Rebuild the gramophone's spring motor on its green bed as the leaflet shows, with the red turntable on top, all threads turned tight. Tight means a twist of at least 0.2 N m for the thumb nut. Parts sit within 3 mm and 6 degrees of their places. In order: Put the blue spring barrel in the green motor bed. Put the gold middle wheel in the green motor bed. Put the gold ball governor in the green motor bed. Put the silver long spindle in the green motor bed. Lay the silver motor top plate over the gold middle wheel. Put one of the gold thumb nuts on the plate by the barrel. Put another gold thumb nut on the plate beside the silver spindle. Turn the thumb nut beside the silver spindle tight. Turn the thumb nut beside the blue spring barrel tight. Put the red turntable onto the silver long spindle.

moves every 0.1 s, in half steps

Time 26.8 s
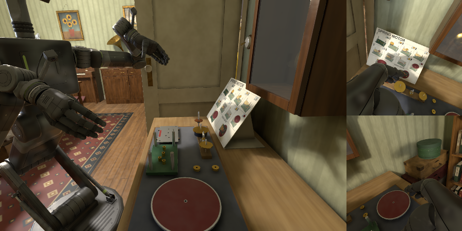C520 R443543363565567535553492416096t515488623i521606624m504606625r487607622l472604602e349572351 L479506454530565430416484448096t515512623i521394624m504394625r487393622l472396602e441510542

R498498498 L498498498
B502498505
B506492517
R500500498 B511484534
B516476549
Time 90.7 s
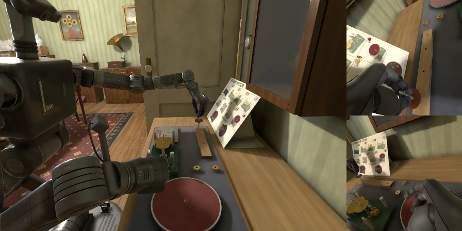C520 R482572350490557582599500512047t515504624i516589625m506544574r490540566l478539560e396586313 L530584475500600499445501583000t514458624i524446626m506450625r490458559l479460554e443543505

L498460500
L498434500
L496416500
L492398492
L484396480500504500500
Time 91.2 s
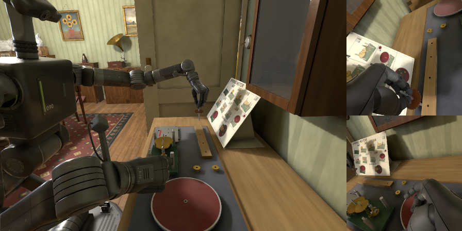C520 R482572350490557582599500512047t515504624i516589625m506544574r490540566l478539560e396586313 L530567475501600499445502583000t515459624i524446626m506451624r490458559l479460554e444536506

L468416452500512500500
L452442426500520500500t501496499e500490502
L442474408500524500500e498506502
L437490404500526500500t501495499
L435498402500526502500t501495498i499504498m499502499r499499499l500499499
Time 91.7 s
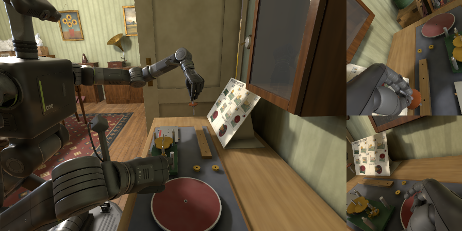C520 R482572350490557582599500512047t515504624i516589625m506544574r490540566l478539560e396586313 L519555457501600499459501591000t515458624i524446626m506451624r490458559l479460554e444535506

L435498402498524502500
L435498400498526500500t501495498
L435498402498526500500r500500499
L435498402500526502500t501497499m500501500
L435498402500526502500t500498500i499502500m501500501
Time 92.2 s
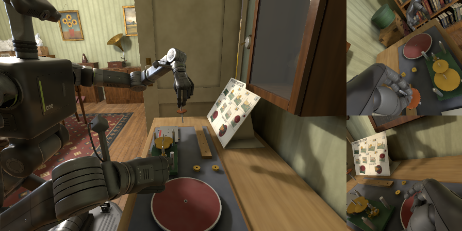C520 R482572350490557582599500512047t515504624i516589625m506544574r490540566l478539560e396586313 L503555432500600499480501598000t515457623i524447625m506452624r490458558l478459553e446539500

L437498402500526500500r500500501l501500501e516504460
L437496402498526500500
L437496402498524500500t501497499i499503499
L437500406498524500500i499504499m500501500
L442514416500522500500t500496499
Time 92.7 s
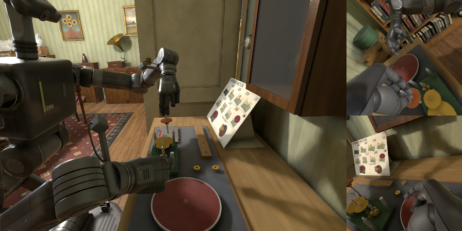C520 R482572350490557582599500512047t515504624i516589625m506544574r490540566l478539560e396586313 L487555407500600499502501600000t515457624i524446626m506451625r490458559l479459553e450540488

L454530434500518500500m500502499
L472550460500512500500t500496499
L490562486i499504498
L498568502t500495498
L500562504r500500499
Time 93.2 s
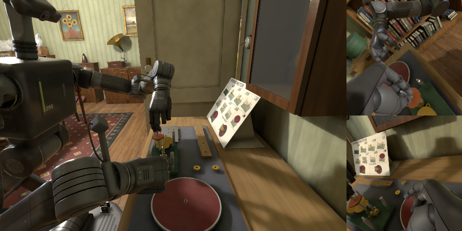C520 R482572350490557582599500512047t515504624i516589625m506544574r490540566l478539560e396586313 L481568398500600499511501599000t515457624i524447625m506452624r490458559l479459553e449548483

L498538502i499504499l500500499
L498514502
Lm500502499
hold
Lt500494498
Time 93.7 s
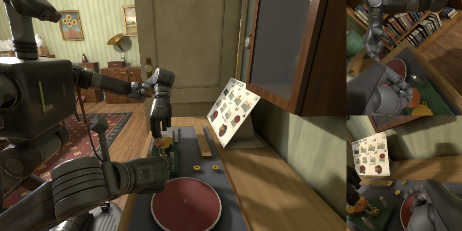C520 R482572350490557582599500512047t515504624i516589625m506544574r490540566l478539560e396586313 L481573398500600499511501599000t516457624i525447626m507452625r490458558l478459553e448551483

L500500504500500504500r500500499
L502504508504500512500
L504506508506500514500
L502502506
hold
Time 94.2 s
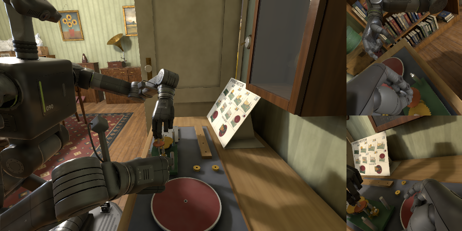C520 R482572350490557582599500512047t515504624i516589625m506544574r490540566l478539560e396586313 L482574399492600502511499599000t516457624i525447626m507452625r490458558l478459552e449550481

hold
hold
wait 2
L498498504
hold
hold
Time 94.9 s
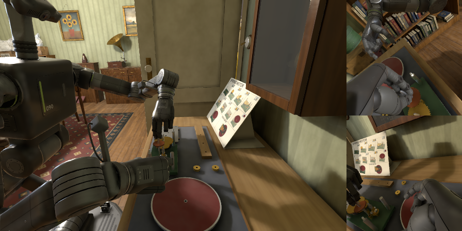C520 R482572350490557582599500512047t515504624i516589625m506544574r490540566l478539560e396586313 L482574399493600502511499599000t516457624i525447626m507452625r490458558l478459552e449550482

hold
L498504502
L498510502
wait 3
L498498502
hold
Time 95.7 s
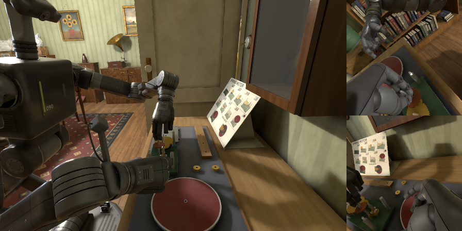C520 R482572350490557582599500512047t515504624i516589625m506544574r490540566l478539560e396586313 L482576399493600502511499599000t516457624i525447626m507452625r490458558l478459552e448551482

L498502502
L500506502
L500510500
L498512500
L498510500
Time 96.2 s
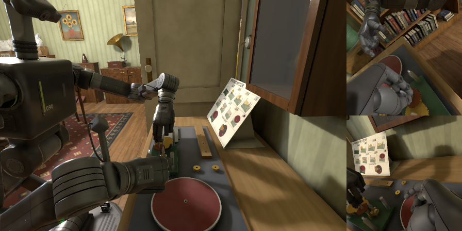C520 R482572350490557582599500512047t515504624i516589625m506544574r490540566l478539560e396586313 L482579399493600502511499599000t516457624i525447626m507452625r490458558l478459552e448552482

hold
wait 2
Lt499496498i498503498m499501499
Lt499502500i499499499m500495500r500501502l501501502
Lt499508501i500493500m500489501r500502507l500501503
L498498502t499511501i500492500m500488501r500501505l501502506
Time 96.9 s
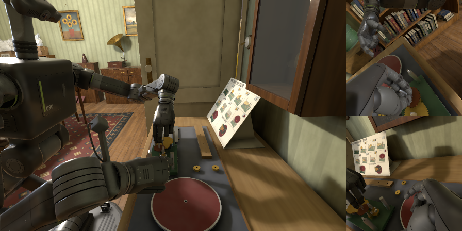C520 R482572350490557582599500512047t515504624i516589625m506544574r490540566l478539560e396586313 L482579399493600502511499599000t516459624i524444625m506448624r490459560l479460554e448552482

Li500493500m500489501l500501505
Li499495500m500492501r500500502l500501504
Lm500494501r500500502l500500502
Lr500500502
Li500501500m500501500r500500502
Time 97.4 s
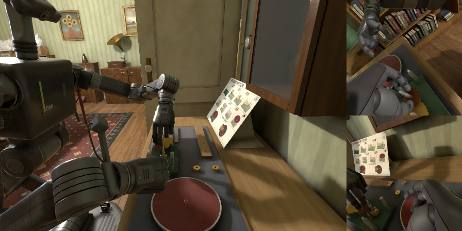C520 R482572350490557582599500512047t515504624i516589625m506544574r490540566l478539560e396586313 L482579399493600502511499599017t515468624i523437625m506435626r490460565l478461560e448552482

Li500502500m500503500
hold
hold
hold
L498484502t500501500i500499500m500499500
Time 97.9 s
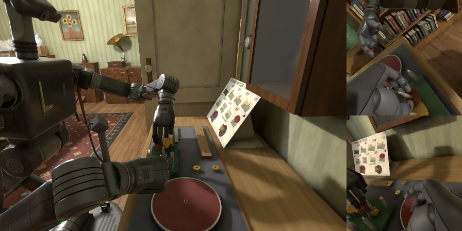C520 R482572350490557582599500512047t515504624i516589625m506544574r490540566l478539560e396586313 L482579399493600502511499599014t515468624i523439625m506438626r490460566l479461560e448552482

L498470502e508480500
L498452502e510470500
L498444502
L498440502
L498448502
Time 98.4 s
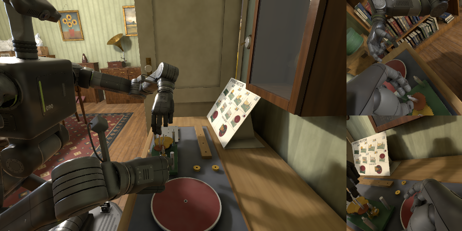C520 R482572350490557582599500512047t515504624i516589625m506544574r490540566l478539560e396586313 L482567399493600502511499599016t515469624i523438625m506437626r490460566l479461560e450546482

L498466502
hold
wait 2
Lt500502500i500497500m500501499
Lt499510502i499487503m499509493
Lt499525502i497472502m499519476
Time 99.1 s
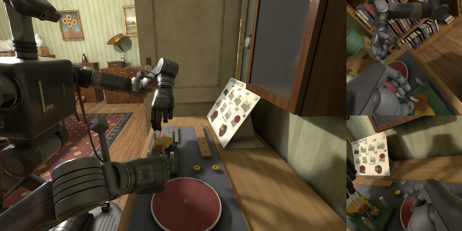C520 R482572350490557582599500512047t515504624i516589625m506544574r490540566l478539560e396586313 L482564399493600502511499599020t515472625i523433626m506440624r490460566l479461560e451544481

Lt500536500i496465499m500519459
Lt501533497i494470496m501508461
Lt501521496i494483496m501502476
hold
Lm500500495
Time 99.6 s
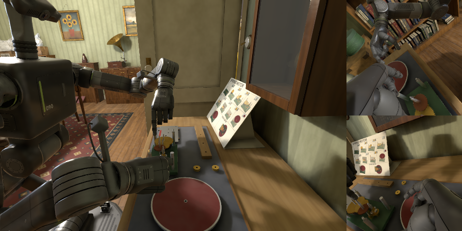C520 R482572350490557582599500512047t515504624i516589625m506544574r490540566l478539560e396586313 L482564399493600502511499599070t515511623i516395624m506458578r490460566l479461560e451544481

hold
R496494522494494494500t499501500i499499500 L502498512502492502500t500496501i500501500
R492490556484484482500 L506496530504478504500t500497501i500503501
R490488584476476474500t500502500i500496500 L510496548506468504500t500495501i500505501
R489488596474474470500t501508500i501491500m500500499r500500499l501500499 L512498556508464504500
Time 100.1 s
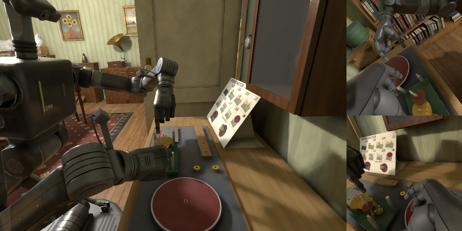C520 R481571359489565575597492522045t515505624i515588625m506544574r490540566l478539560e398586315 L483564404490599503498497600067t515509624i515397624m506457574r490460566l479461560e450544486

R489486596474474470500t500501500i500497500m500500501r499500500l501500500 L512498554508464504500t500497501i500504501
R488486594474474470500t500501500i500501500r500500501 L512496550508464504500t500494501i500508501m500500499r500500499l500500499
R488486594474474468500i500503500m500500501r500500501 L512496550508464506500t500497500i500504500m501500500r500501500l501500500
R486488594474474470500i500501500e538498532 L512498552508466506500t500497500i500504500m500500501r500501500
R487488594474474470500t500501500i500497500 L512498552508466504500t500498499i500504500m500500501r500500501
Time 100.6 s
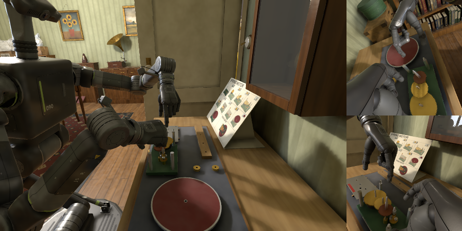C520 R479570379493582557586476544041t515508624i515585625m506544575r490540567l479539560e407586321 L486564416485599506471490595057t515503625i515405625m506457574r490460566l479461559e447543496

R487488594474474470500t500507500i500491500m500500498r500500498l500500499 L512496552510464504500t500497500r500499500
R487488596474474468500t500501500i500498500m500500499r500500499l499500500 L512496550510464504500t500496500i500505498
R487490594474474470500t500509500i500492500m500500498r500500498l500500499 L512496550508464504500t500496500i500504496
R485490594474474470500t500500499i500503500m500500501r500500501l500500501 L512498550508466504500t500493496i500505492
R485490594474474470500t500499500 L512496550508464506500t500496497e490484528
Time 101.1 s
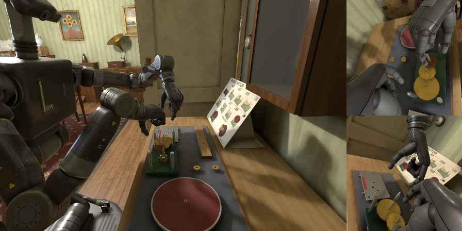C520 R477568402505593536566470569032t515514625i515578625m506544573r490540565l478539559e419582330 L490564428479597508444482580048t516498625i515413623m506457575r490460566l479461560e444542503

R485488594474474470500t500498500i500503500 L512498548508464506500t499495493i499504492
R486490592474474470500 L512496548508466504500t499497494i499503494
R485490594474474470500t500504500i500496500l501500500e552464552 L512498548510466504500t499494490i500505492
R485490594474474470500t501510499i501490499m500500498r500500498l501500498e562442534 L512496548510466504500t500495491i501504494
R485490594474474470500t500504500i500497500m500500499r500500499l500500499e562432532 L512496546508464504500t501495492i501505495
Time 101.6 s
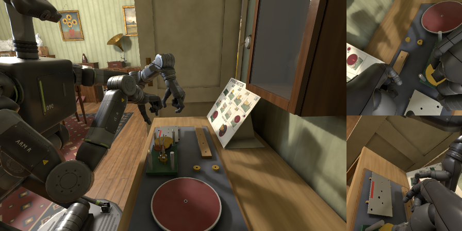C520 R474566428526595515538476589029t515516624i515577625m506544574r490540566l479539560e432573342 L493564442472596507422473556034t515488612i515421609m506457575r490460566l479461560e442538509

R485492594474474470500t500499500i500502500m500500501r500501500e552440550 L512496548508464504500t501496494i501504498
R485492594476474470500t499497501i499504501m500500501r500500501l500500501 L512496546508464504500t501496497i501504500
R484492594476474470500t500498500 L510498546510464504500t501495498i501504500
R484498590476474470500t500503500i500497500 L512498546510464504500t501495499i501505500
R484510584476476472500t500501500i500498500e524450564 L512498544508466506500t500495500i500505500
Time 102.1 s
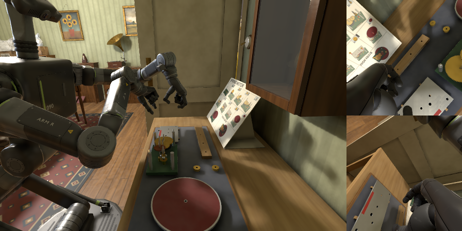C520 R471565452548588502512492599029t515516624i515578626m506544574r490540566l479539560e443560359 L497564454466594504409466526024t516481606i517427608m506457575r490460566l479461560e440536513

R486530568482480478500e524448538 L512510544508466506500t500496500i500505500
R492552540490488486500e518460508 L510528542508466504500i500504500
R496568514e510480488 L506552530508474502500
R500574502500498500500e500502482 L502574512t501497500
R500574500e490524488 L500590500502496500500t501497500
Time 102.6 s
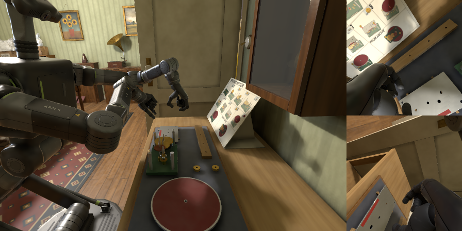C520 R470578462557582498502501600028t515517625i515576626m506544574r490540566l479539560e446552362 L499573463462593500407462502016t517476606i517433608m506457575r490460566l479461560e438539515

R498576500e484538494 L498596498
R496572500e482540494 L498594498500500500500i501503499m500500499r500500499l500500499
R498568500e482536496 L498590496t500499500i500501500r499500500l499500500
R498552500e486526498 L498568496i500502500r500500499
L498532496i500499501r500500501
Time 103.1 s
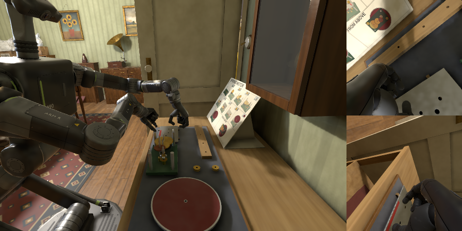C520 R470596462557582499502501600028t515517625i515576626m506544574r490540566l479539560e442561361 L499596463462592500408462502013t517473606i517434607m506457574r490460566l478461560e435549514

Li500499500m500500501l501500500
R498498498 Ll501500500
R498498498
L498498498
hold
R498496498 L498498496
R498496496 L498496494
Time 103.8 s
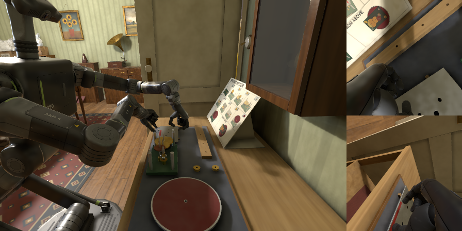C520 R470596462557582499501500600028t515517625i515576626m506544574r490540566l479539560e442561361 L499597462462593500407462502013t517473606i518433608m506457575r490460566l479461560e435549514

hold
hold
hold
R500508500 L496516500
R500520500500500498500 L494532502
R502528500 L492538502
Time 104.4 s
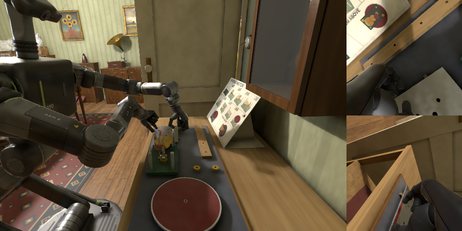C520 R471598462557582499502501600028t515517625i515576626m506544574r490540566l479539560e442562361 L499601462462592500408462502013t517473606i518433608m506457575r490460566l479461560e434551514

R502524500502502498500 L492526500
R502518498 L488512498
R502514498 L482502498
R506506498 L480498500
R508500498 L480498500
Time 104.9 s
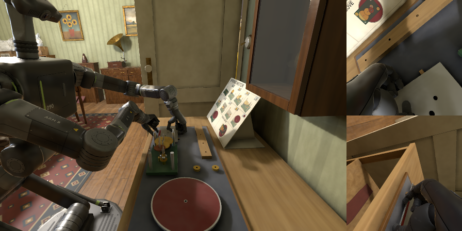C520 R471603462558582499502500600028t515517625i515576626m506544574r490540566l479539560e440565361 L496604462462593500407462502014t517473606i517431608m506457575r490460566l479461560e432552516

R508500498 L486498498
Rt500501500 L490500498i500505500
R506500496500500500500 L492502498
Ri499501500 Li501508499
Rt499502500 Li501509498
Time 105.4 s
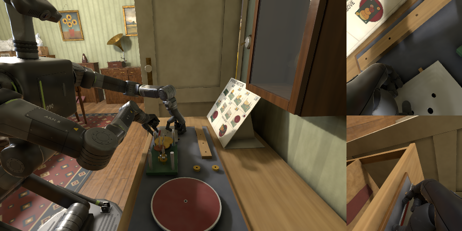C520 R472603463557582499502500600029t516516625i516576626m506544574r490540566l479539560e440564361 L495604462463593500407463502016t517473606i517428609m506457575r490460566l479461560e432552516

R506494496 L492494498i501510498
R506480496t499503499i499502499 L492480498i501510498
R508460496 L492462498i502511498
R508442496 L492446498i502511497
R506426494t495500500i498499500 L492428498i502511496e510468506
